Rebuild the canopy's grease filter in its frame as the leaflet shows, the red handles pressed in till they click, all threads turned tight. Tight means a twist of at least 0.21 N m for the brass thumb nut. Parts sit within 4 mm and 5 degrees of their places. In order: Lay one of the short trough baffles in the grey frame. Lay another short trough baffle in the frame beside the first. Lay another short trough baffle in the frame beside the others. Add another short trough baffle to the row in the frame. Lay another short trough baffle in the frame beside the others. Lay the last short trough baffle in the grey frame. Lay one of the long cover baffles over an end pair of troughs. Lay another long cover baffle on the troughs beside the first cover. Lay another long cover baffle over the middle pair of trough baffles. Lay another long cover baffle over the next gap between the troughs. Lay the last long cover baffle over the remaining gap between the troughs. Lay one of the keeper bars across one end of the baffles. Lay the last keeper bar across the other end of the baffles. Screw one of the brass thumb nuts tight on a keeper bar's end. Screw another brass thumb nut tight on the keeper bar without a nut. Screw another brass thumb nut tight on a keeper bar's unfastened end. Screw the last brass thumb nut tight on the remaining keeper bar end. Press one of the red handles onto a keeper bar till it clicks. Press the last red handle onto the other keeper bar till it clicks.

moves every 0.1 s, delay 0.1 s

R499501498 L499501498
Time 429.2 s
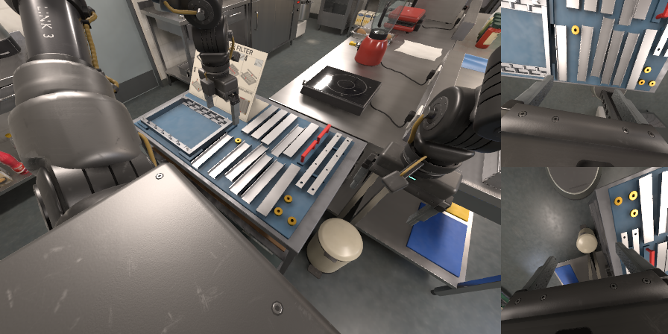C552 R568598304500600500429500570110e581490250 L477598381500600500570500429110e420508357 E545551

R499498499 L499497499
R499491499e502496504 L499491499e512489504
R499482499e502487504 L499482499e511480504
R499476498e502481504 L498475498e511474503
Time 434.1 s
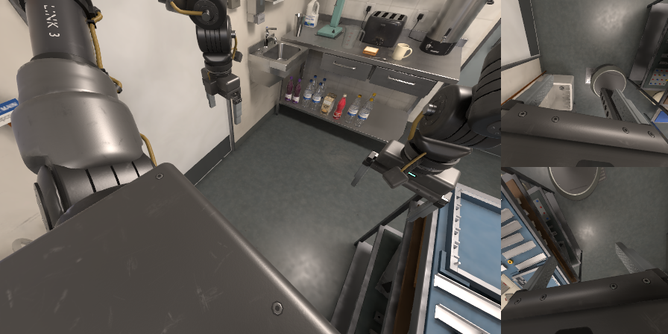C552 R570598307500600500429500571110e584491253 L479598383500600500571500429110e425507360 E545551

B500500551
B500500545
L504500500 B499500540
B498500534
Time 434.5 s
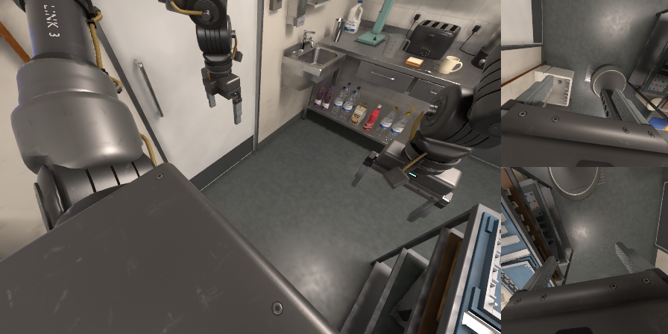C552 R571597307500600500429500570110e586491253 L480597384500600500571500429110e428508363 E545551

B499500528
R501502504 B500500521
L500504504 B501500513
R500502503 L501503504 B501500507
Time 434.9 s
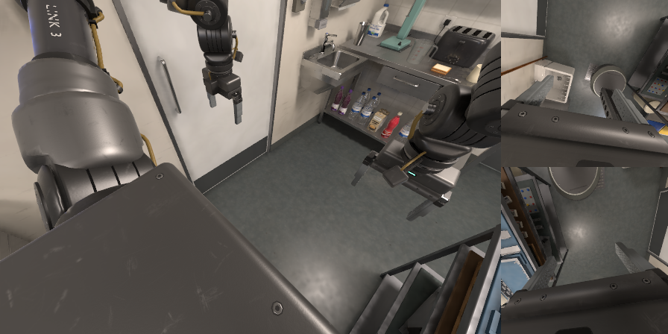C551 R571598308500600500429500571110e584492256 L480597384500600500570500429110e426508363 E545551

B502500502
B506500500
B513500499
B521500499
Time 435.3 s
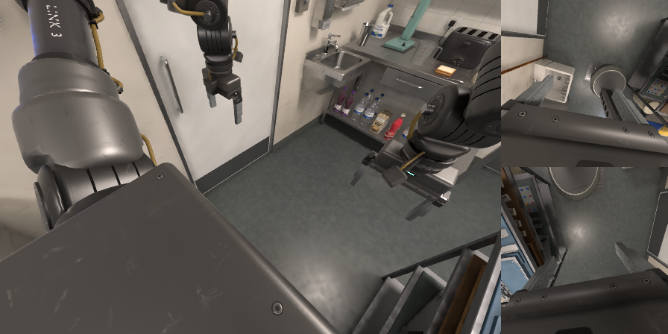C551 R570598308500600500429500570110e584492257 L480597385500600500571500429110e426508363 E545551

B528500499
B534500499
B540500499
B547500499
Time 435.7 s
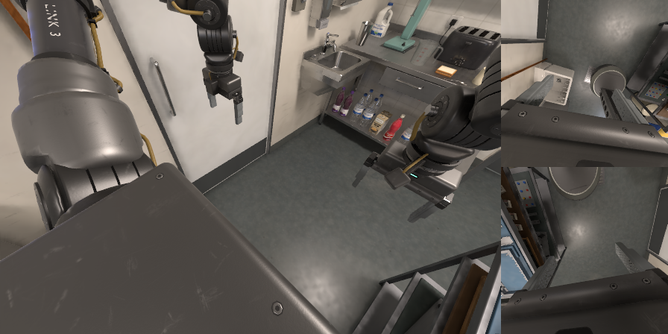C552 R571598306500600500429500571110e583491251 L480598383500600500571500429110e424507358 E545551

B552500500
B558500500
B563500500
B566500500
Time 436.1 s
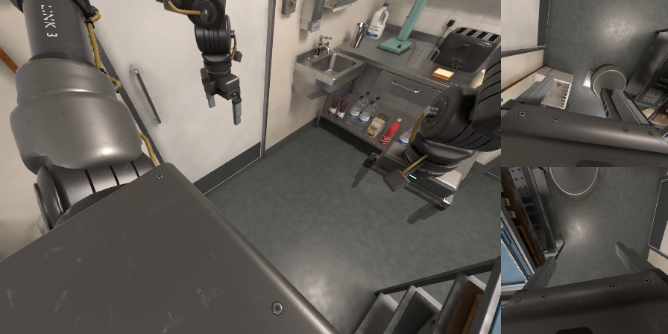C552 R569598305500600500429500570110e582490252 L478597382500600500570500429110e422508359 E545551

B568500500
B572500500
L499499496 B573500501
B574500501
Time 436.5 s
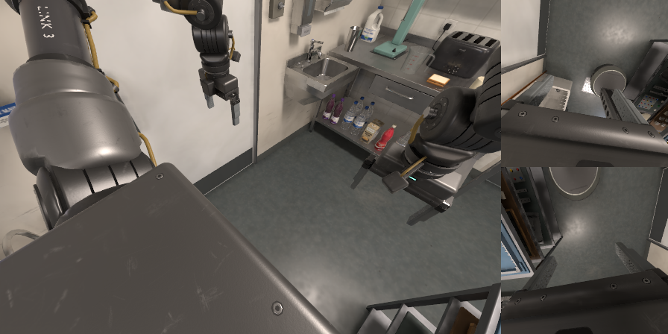C552 R568597304500600500429500570110e582490250 L478598381500600500570500429110e421508357 E545551

R501502502 B576500500
B576500500
B575500500
B573500501
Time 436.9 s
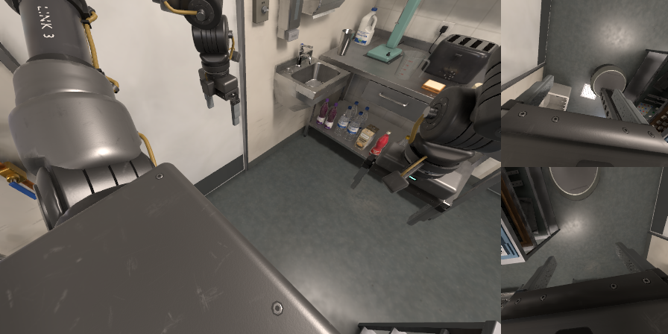C552 R568598304500600500429500570110e578489246 L477598380500600500571500429110e417508354 E545551

B571500501
B569500500
B566500500
B562500500
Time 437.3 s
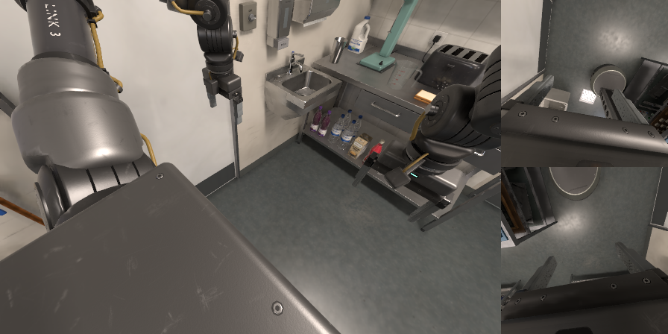C552 R571597307500600500429500571110e583491252 L480597384500600500571500429110e424507359 E545551

B557500500
B551500500
B545500501
B539500500
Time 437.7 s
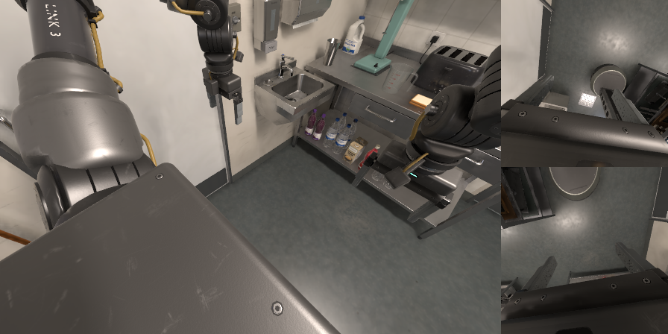C552 R571598306500600500429500570110e583491251 L480598383500600500571500429110e424507358 E545551

B534500500
B527500500
B520500500
B513500500
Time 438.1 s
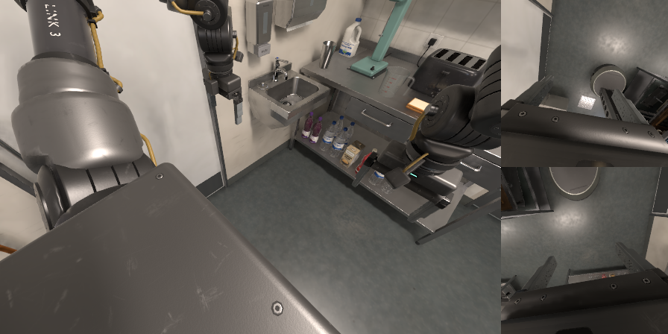C552 R570598306500600500429500570110e584491253 L480598383500600500571500429110e425507360 E545551

hold
B501500496
B499500487
B500500476
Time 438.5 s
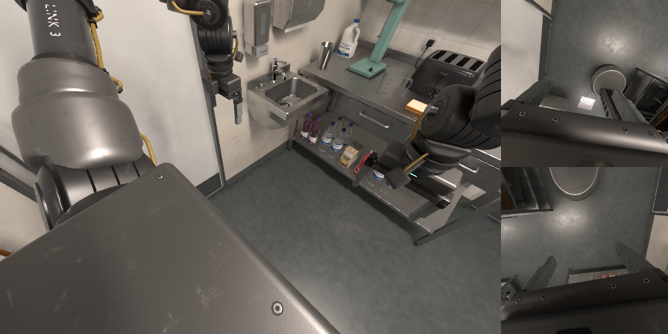C552 R571598306500600500429500571110e585491253 L480598383500600500571500429110e426507361 E545551

R503501500 B500500465
L504500501 B500500455
B500500446
L502499498 B500500439
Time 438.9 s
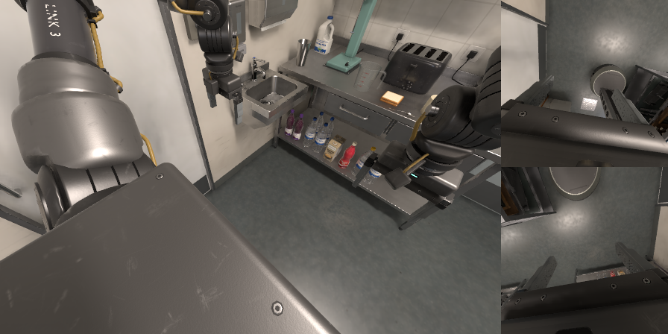C552 R571598306500600500429500571110e584491255 L480598383500600500571500429110e423507359 E545551

B500500433
B500500426
R501500499 B500500422
L501500500 B500500417
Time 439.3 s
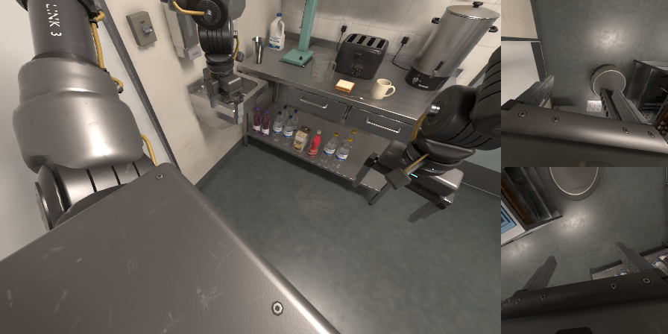C552 R571598306500600500429500571110e585491254 L480598383500600500571500429110e427507361 E545551

B500500417
L501499499 B500500416
B500500417
B500500419
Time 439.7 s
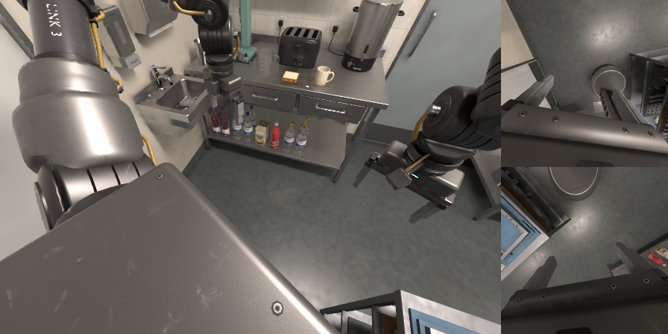C552 R571598306500600500429500571110e584491256 L480598383500600500571500429110e422507359 E545551

B500500423
R500500500 B500500428
B500500435
B500500443
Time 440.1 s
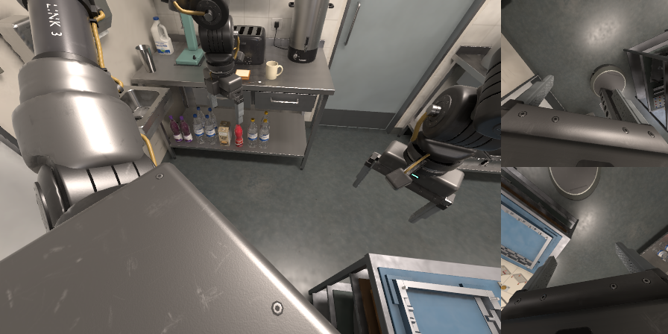C552 R571598306500600500429500571110e584491255 L480598383500600500571500429110e423507359 E545551

B500500451
R498499500 L498499499 B500500461
B500500471
R498500501 L498500500 B500500481
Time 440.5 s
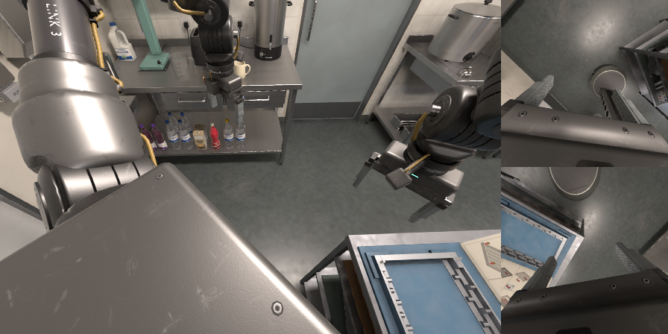C552 R571598306500600500429500571110e584491253 L480598383500600500571500429110e426507361 E545551

L498501500
L498501500
L498500500
hold
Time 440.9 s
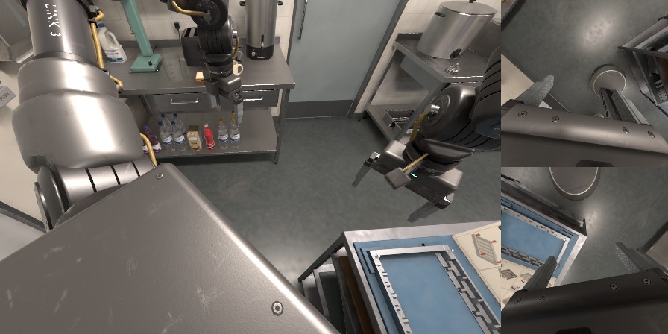C552 R571598306500600500429500570110e585491253 L480598383500600500571500429110e426507361 E545551

hold
hold
E499500
E487499
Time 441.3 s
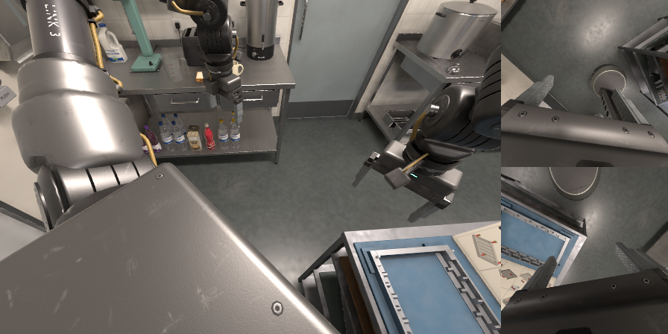C552 R571598306500600500429500571110e585491254 L480598383500600500571500429110e426507361 E545551

E464499
E432497
E400496
E372495
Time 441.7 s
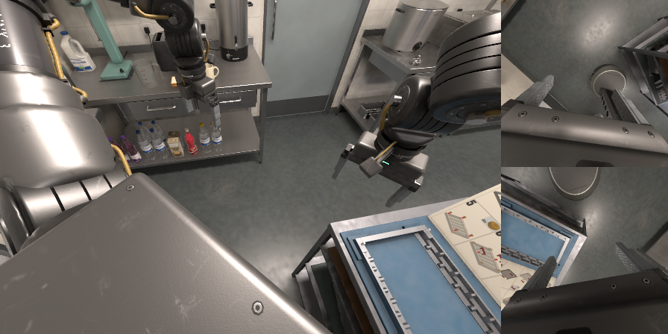C551 R562598314500600500421500562110e582491263 L463598380500600500578500438110e412507351 E538551

E352494
E342494
E342494
E352494
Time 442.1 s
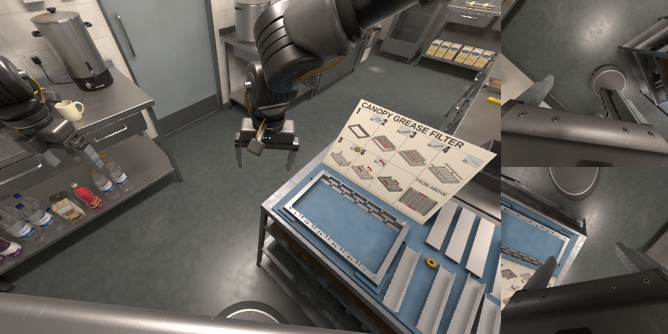C550 R508598335500600500400500509110e553491303 L389598336500600500600500490110e362508284 E505550

E371495
E399496
E434497
hold
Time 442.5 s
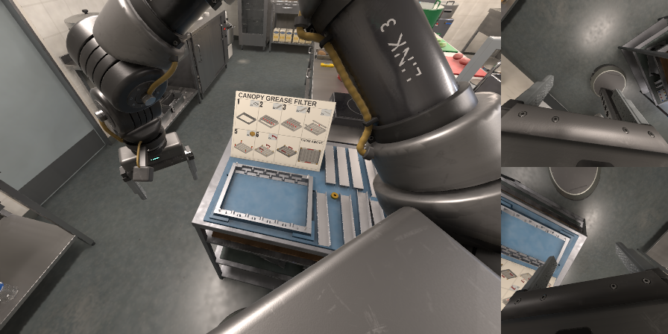C549 R448599321500600500414500450110e502492321 L350598253500600500587500550110e358508195 E470548

hold
hold
hold
hold
hold
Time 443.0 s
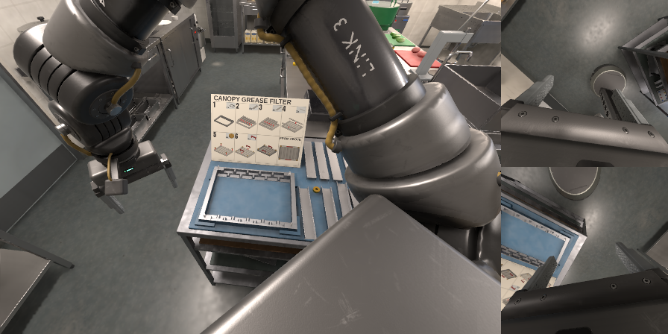C548 R441599317500600500418500443110e495492321 L349599241500600500582500557110e362508184 E465548

R500500500500504500460
R500500500500523500460
R500500500500545500460
R501500500500557500460
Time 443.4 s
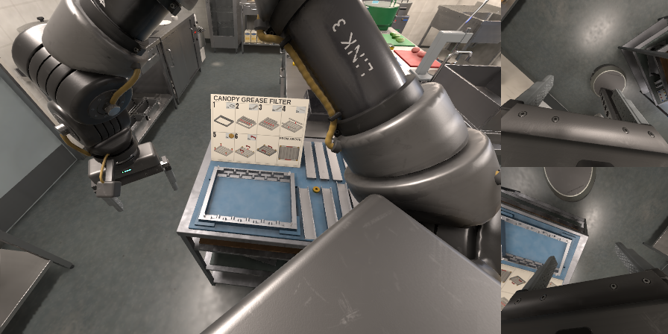C548 R441599317500600500412500453109e495492322 L349598241500600500582500557110e362508184 E465548

R501500501500559500460
R500500501500558500460
R500500500500558500460e501508509
R500500499500559500463
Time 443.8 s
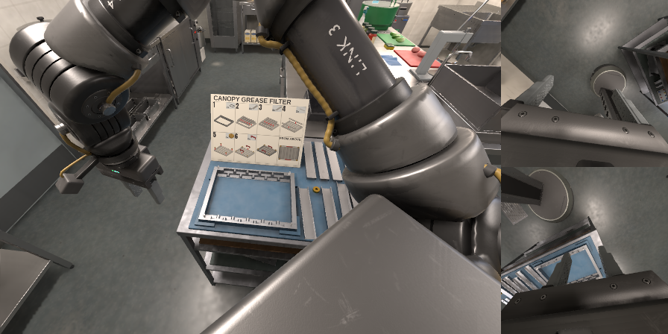C548 R441599317500600500409500542044e496496328 L349598241500600500582500557110e362508184 E465548

R502500500500556500500
R509504503500540500500
R518510506500523500500
R528515510500517500500
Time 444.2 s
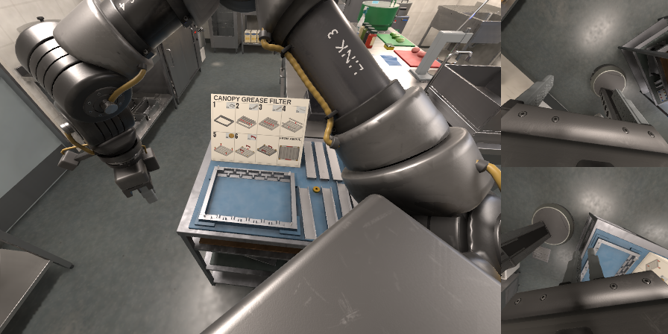C548 R443600318500600500455500589014e498500332 L349598241500600500582500557110e362508184 E465548

R535518512500517500500
R539520513500519500500e523507523
R539520513500520500500
R539520512500520500500
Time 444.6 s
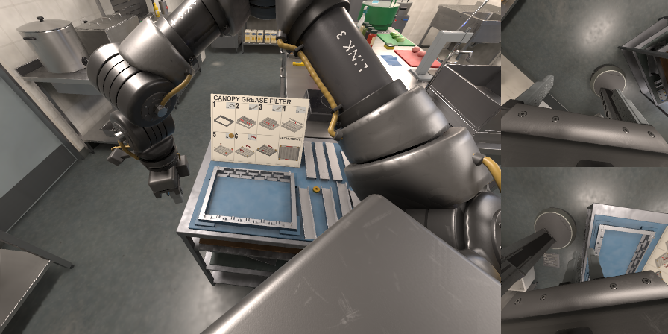C548 R457607322500600500479500598014e505503341 L349598241500600500582500557110e362508184 E465548

R539520512500520500500
R539520513500520500500
R539520513500520500500
R539521513500520499500e526513518
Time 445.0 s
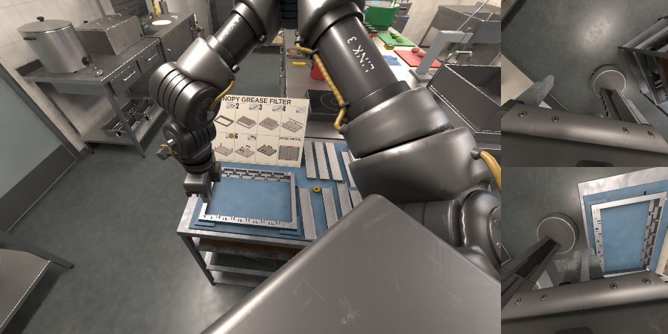C548 R473616328499600500508500600014e516508351 L349599241500600500582500557110e362508184 E465548

R539520513500520499500e528518519
R539520513500520500500e534525522
R539520513500520500500e538531523
R539520513500520500500e540533520
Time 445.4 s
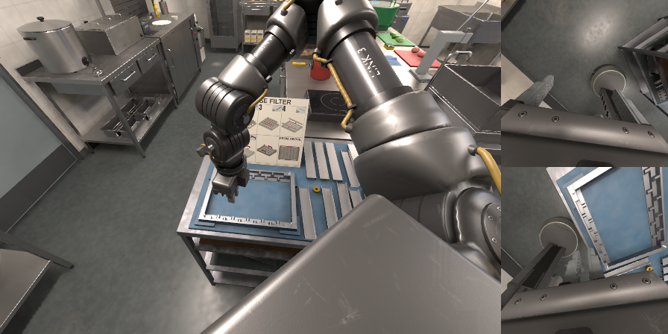C548 R489624333499600500536500593014e529516359 L349599241500600500582500557110e362508184 E465548

R539520513500520500500e540529515
R538520513500519500500e544532513
R538520513500519499500e544531510
R539521513500520499500e546532506
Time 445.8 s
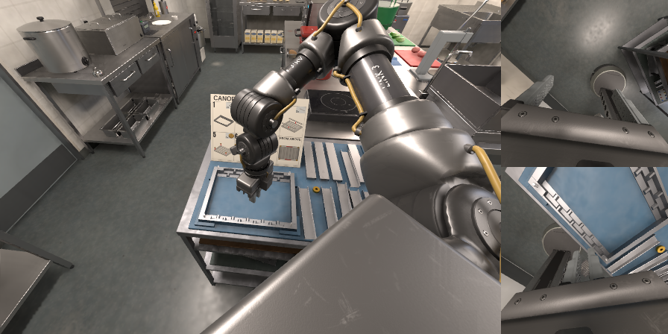C548 R505633338499600499561501579014e546529366 L349598241500600500582500557110e362508184 E465548

R539520513501520500500e549529502
R539520513501520500500e549528498
R539520513500520500500e548520494
R539521513500520500500e548522490
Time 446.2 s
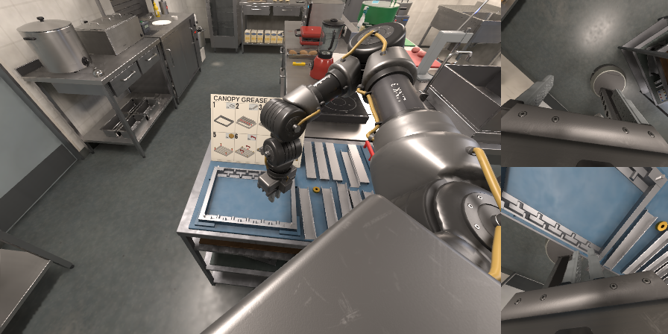C548 R521641343500600500581500559014e566541367 L349599241500600500582500557110e361508184 E465548

R538520513500520500500e549524487
R538520512500520499500e547523485
R539520513500520500500
R539521513501520500500e545520478
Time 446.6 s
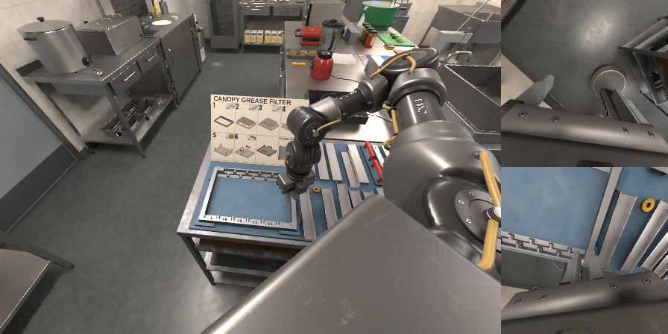C548 R537650349500600499594500533014e586551362 L349599241500600500582500557110e361509184 E465548

R538520513501520500500
R535518511500520500500
R531516510500518500500
R524515508500514500500
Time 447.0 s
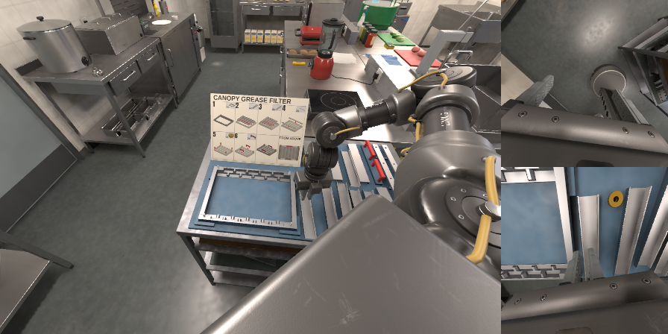C548 R550656353500600500600500509014e603556353 L349598241500600500582500557110e362508184 E465548

R517513506501510500500
R510513504
R507514502
R504510501
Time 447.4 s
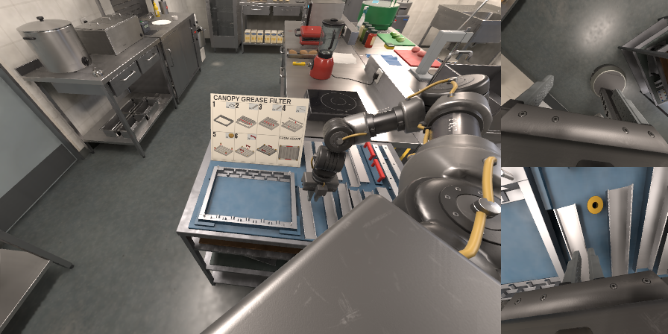C548 R558663356500600500600500493014e609559349 L349598241500600500582500557110e362508184 E465548

R501504501500500500500
hold
hold
hold
R499508499
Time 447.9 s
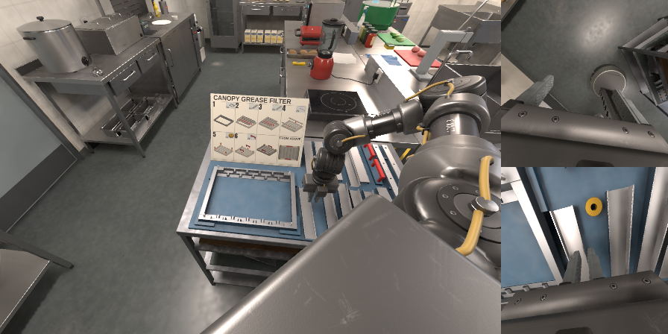C548 R559665356500600500600500493014e608559349 L349598241500600500582500557110e362508184 E465548

R499516499500500499500
R500519499
R500517500
R500510500
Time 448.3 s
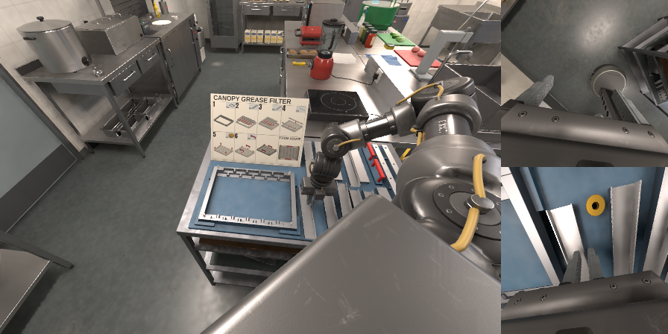C548 R558670356501600500600499493014e606562351 L349598241500600500582500557110e362508184 E465548

hold
hold
hold
R500500500
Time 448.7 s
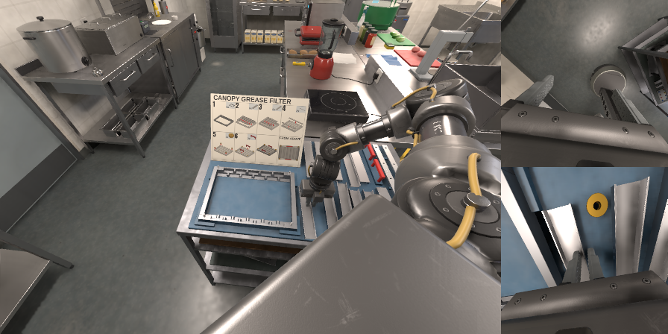C548 R558672356501600500600499493014e605563352 L349598241500600500582500557110e362508184 E465548

R500500500500500500486
hold
hold
hold
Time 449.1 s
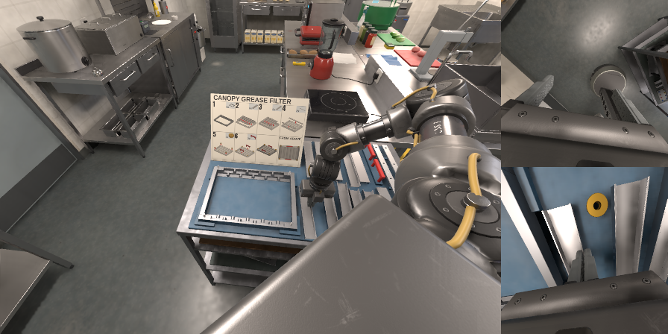C548 R558672356501600500600499493001e605563351 L349598241500600500582500557110e362508184 E465548

R500493500
R500481500
R498472501
R494471502
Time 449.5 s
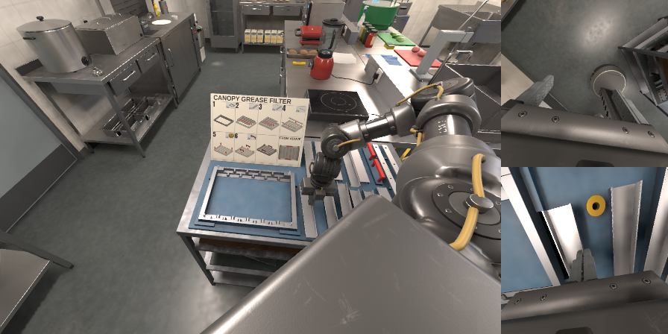C548 R559667356501600500600499493001e606561351 L349598241500600500582500557110e362508184 E465548

R483477507
R468485513501501500500
R455492519502502500500
R448496523502502500500
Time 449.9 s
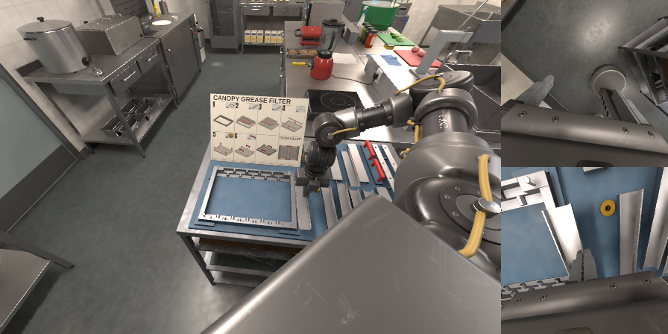C548 R549659360500600501600500492001e603558353 L349598241500600500582500557110e361508184 E465548

R449499522502502500500
R454501519502502500500
R466505514
R480509509
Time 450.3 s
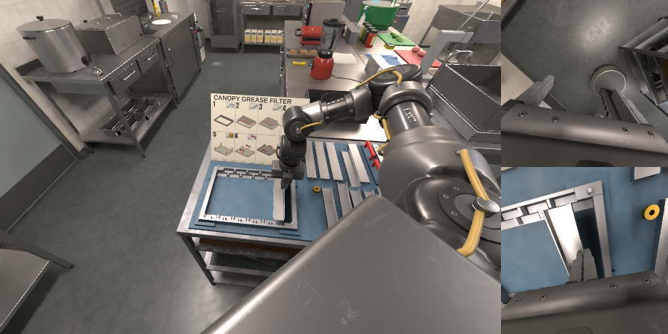C548 R530659368501600504599500490001e584559363 L349598241500600500582500557110e362508184 E465548

R491509504
R497505501
hold
hold
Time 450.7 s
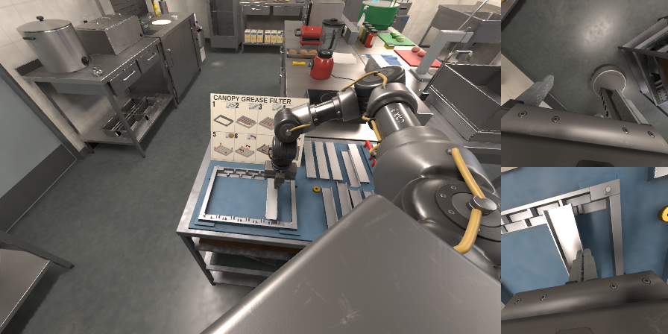C548 R526662370501600504599500489001e577561365 L349598241500600500582500557110e362508184 E465548

hold
hold
R500505500500501500500
R500511500
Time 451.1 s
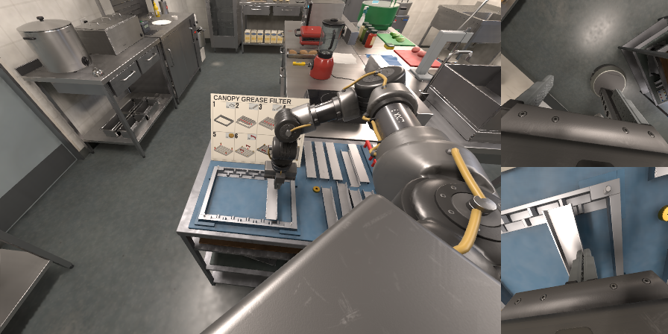C548 R526662370500600504599500489001e578561365 L349598241500600500582500557110e362508184 E465548

R500511498
R500508497
R500509498498500501500
R500512499497500501500
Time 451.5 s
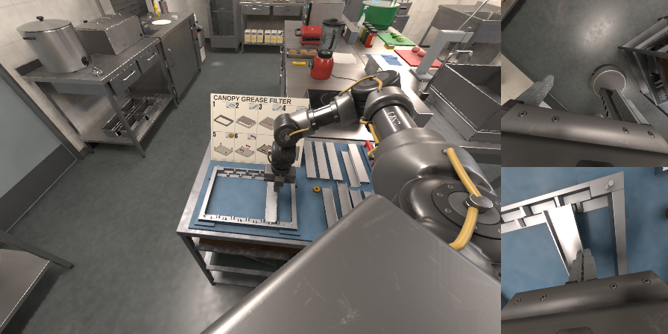C548 R526667369501600504599500489001e577563365 L349598241500600500582500557110e362508184 E465548

R500512501497500501500
R501511500
R500506501499500500500
hold
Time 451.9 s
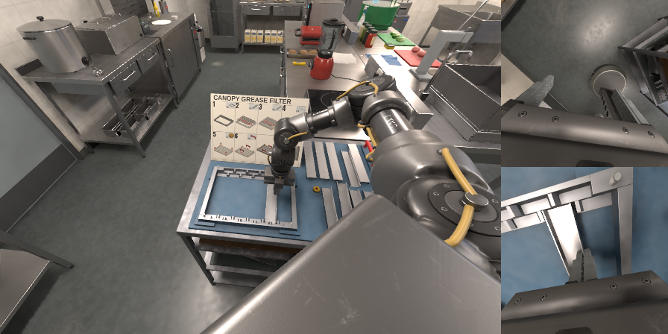C548 R526671370500600500599500489001e576566365 L349598241500600500582500557110e362508184 E465548

hold
hold
hold
R501500500500500500510
R500500500500500500508
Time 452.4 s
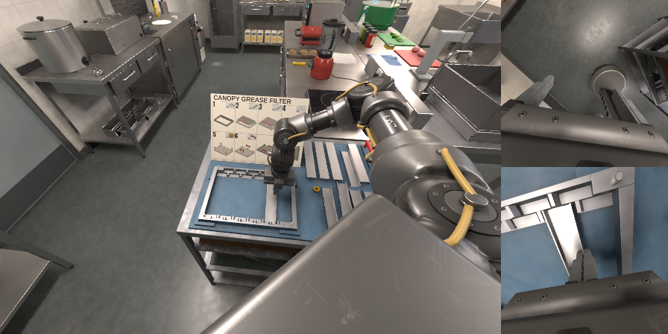C548 R526671370500600500599500489001e576567365 L349598241500600500582500557110e362508184 E465548

R500500499
hold
R500493500
R500482500
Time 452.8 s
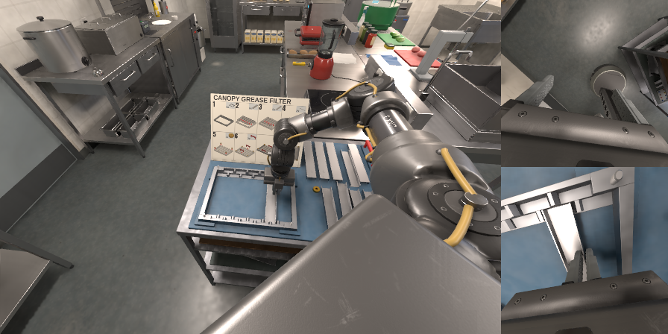C548 R526671369500600500599500489008e576567365 L349598241500600500582500557110e362508184 E465548

R504476499
R511477497
R523482494
R537489490e534490487
